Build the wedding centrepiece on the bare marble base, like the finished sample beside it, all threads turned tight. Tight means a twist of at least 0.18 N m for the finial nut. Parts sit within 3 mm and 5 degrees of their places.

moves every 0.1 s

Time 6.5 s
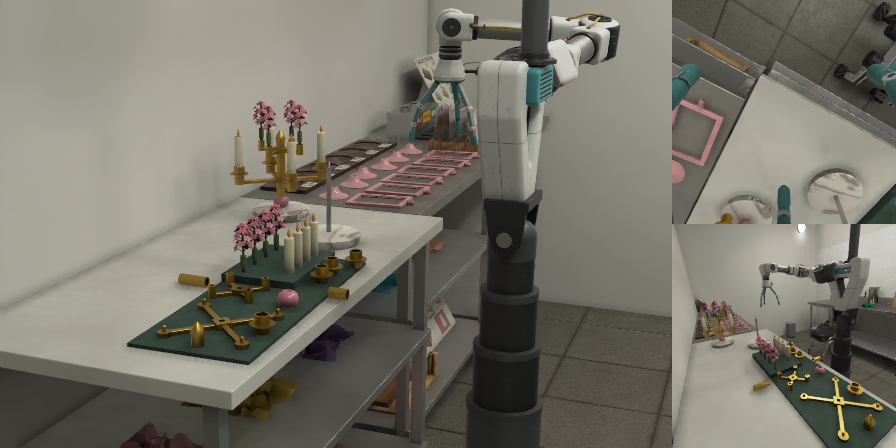C515 R571623925500600500461500408175t500404700i583548700m417548700e656556890

R500499498
R500496498e500492499
R500489498e500478498
R501479499e500463496
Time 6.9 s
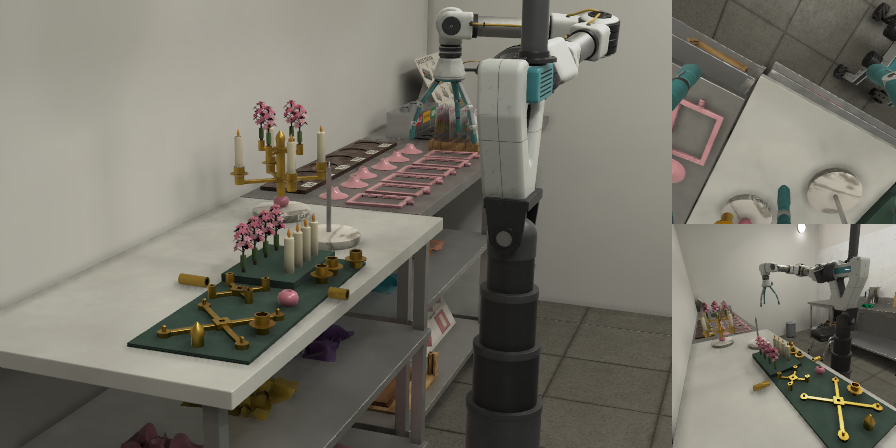C515 R571622925500600500461500408175t500404700i583548700m417548700e656554890

R500471498e500457496
R500468498e499455496
R500470498e499459497
R500472499e499460497
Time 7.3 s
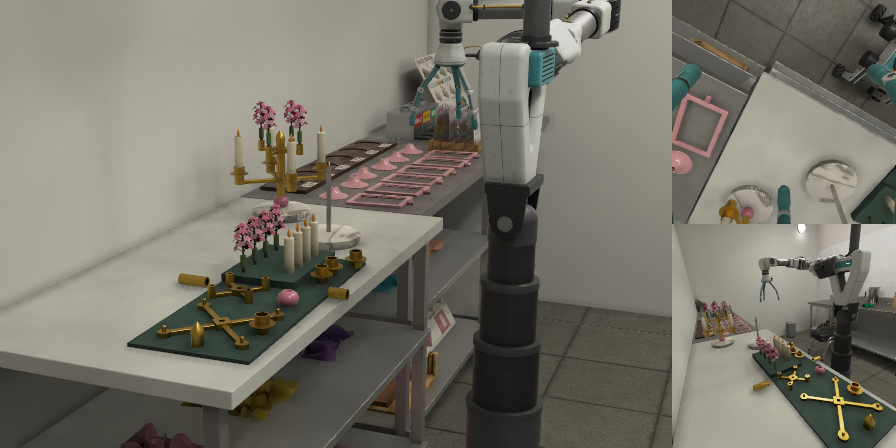C515 R571612925500600500461500408175t500404700i583548700m417548700e656539889

R500474499e499462497
R500477499e498462497
R500484498e498466498
Re498478499
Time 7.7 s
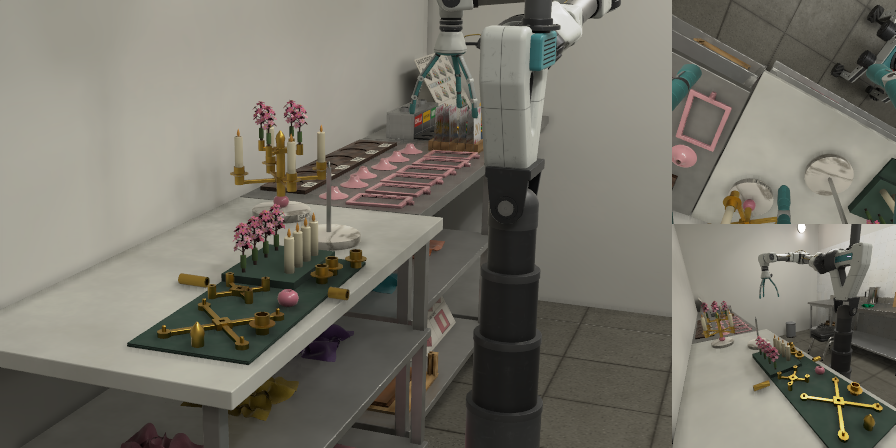C515 R571605925500600500461500408175t500404700i583548700m417548700e655527888

hold
hold
hold
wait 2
R499499499
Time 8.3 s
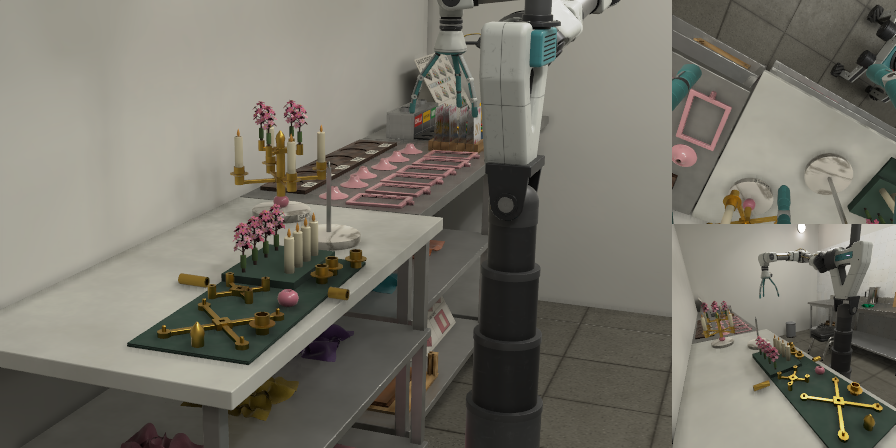C515 R571605925500600500461500408175t500404700i583548700m417548700e655524888

R497500500501500501500
R494503502502501503500
R491505503503501504500
R487507505504501506500
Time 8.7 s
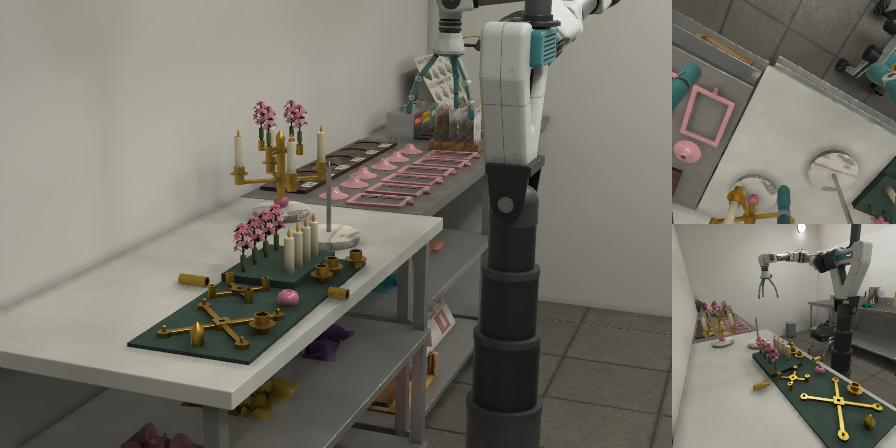C515 R569607926497600502460501408175t500404700i583548700m417548700e655524888

R483509507505501507500
R479511508505501509500
R475512509506501511500
R471512509506500513500
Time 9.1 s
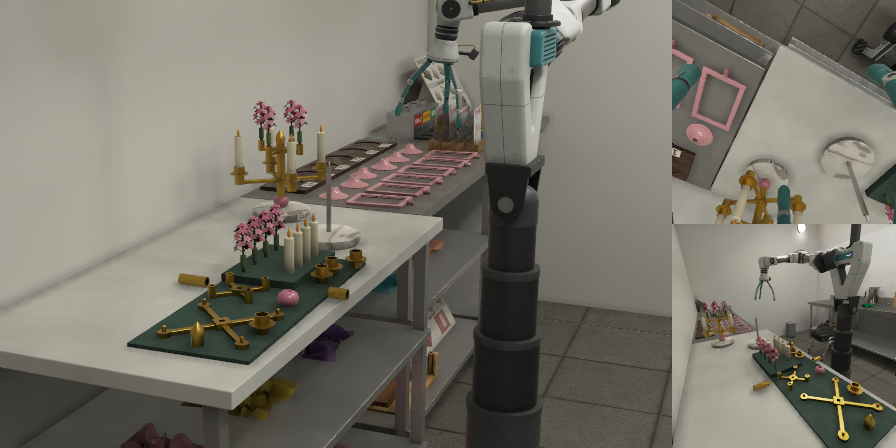C515 R561611930487599508459502409175t500404700i583548700m417548700e655526888

R467512508507500514500
R464512506507499516500
R461511504507498518500
R458509502507497519500
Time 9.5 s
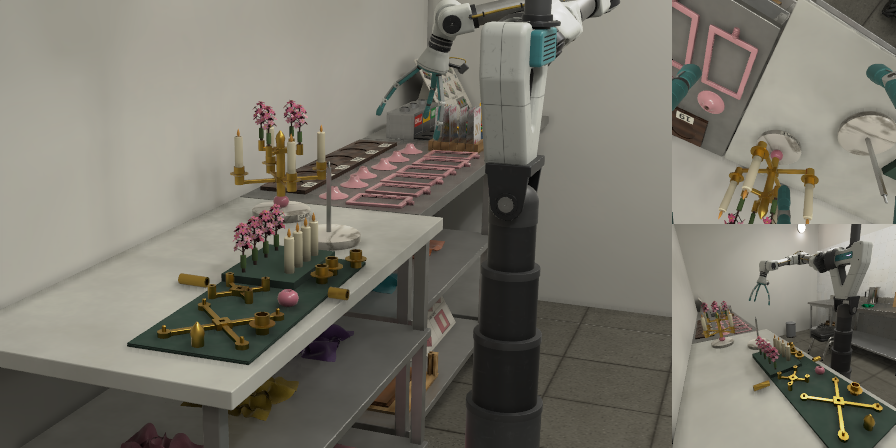C515 R549615933472595514460501409175t500404700i583548700m417548700e654528889

R456506498507495521500
R454504492506493522500
R453501486505491523500
R453497479505489524500
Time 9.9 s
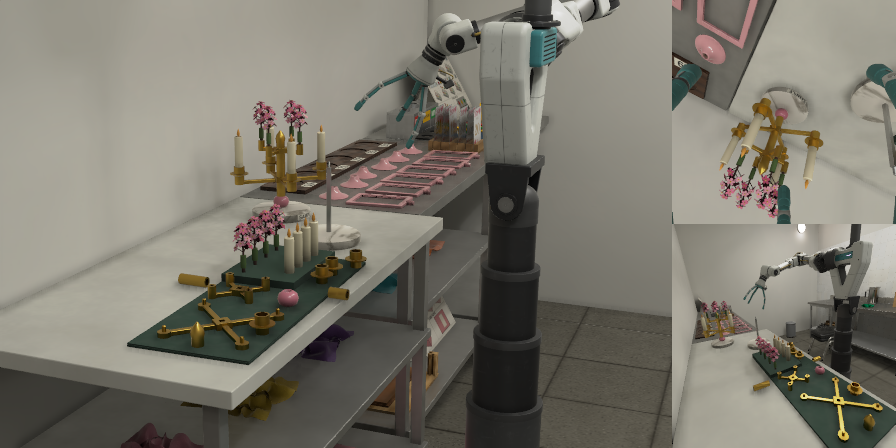C515 R530616931446582517468498405175t500404700i583548700m417548700e654530890

R454494471504487525500
R456490462503484526500
R460486453502481527500
R463480443501479528500
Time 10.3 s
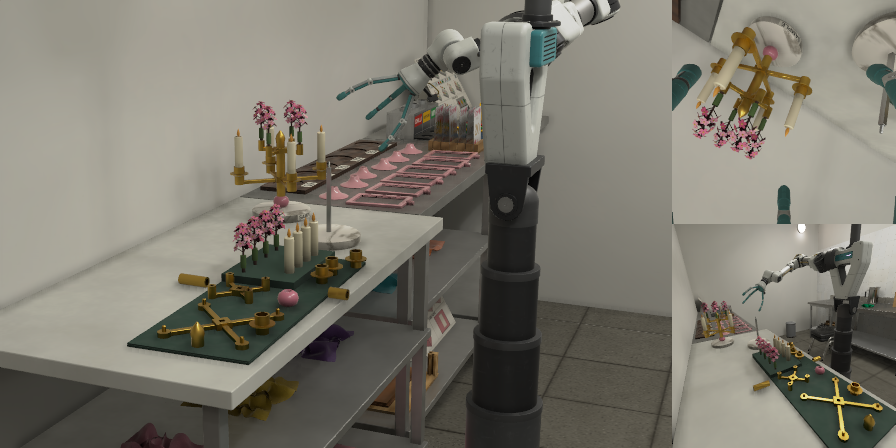C515 R514611918422562507487494401175t500404700i583548700m417548700e654533891

R466474431499476529500
R468465417496474531500e494508505
R471455400491470532500e490513508
R475444383485465531500e486523512
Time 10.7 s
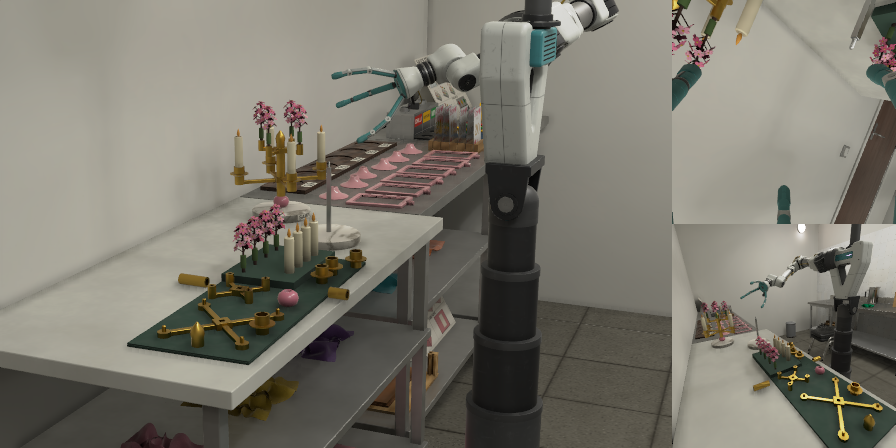C515 R502597889408531478520490402175t500404700i583548700m417548700e653537892

R484437371480460526500e478526517
R495437367479456519500e470531520
R507442371481454511500e463532521
R519453379485453504500
